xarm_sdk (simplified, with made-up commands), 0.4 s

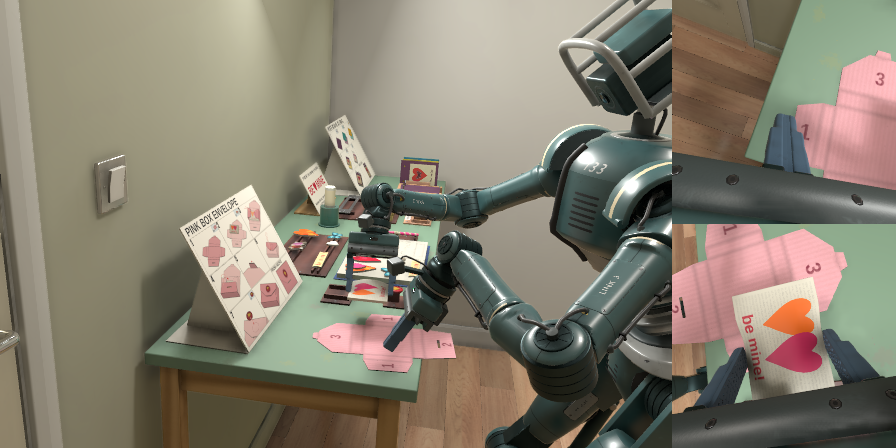R 502 -111 70, 3 50 -87, 100 -5 1, 81. L 457 141 71, 50 1 -86, 1 -100 0, 0. Base. Camera 502 1166 597, 6 -96 -29, -100 -7 4
right.set_servo_cartesian([501.9, -110.7, 69.7, 179.6, -29.8, 87.4])
right.set_gripper_position(623)
left.set_servo_cartesian([457.2, 140.7, 70.9, -179.9, -30.3, 0.7])
left.set_gripper_position(0)
base.move(0.0, 0.0, 0.0)

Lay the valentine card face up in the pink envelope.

right.set_servo_cartesian([457.8, -37.3, 65.1, 179.8, -30.0, 89.9])
right.set_gripper_position(618)
left.set_servo_cartesian([457.3, 140.8, 70.8, -179.9, -30.3, 0.7])
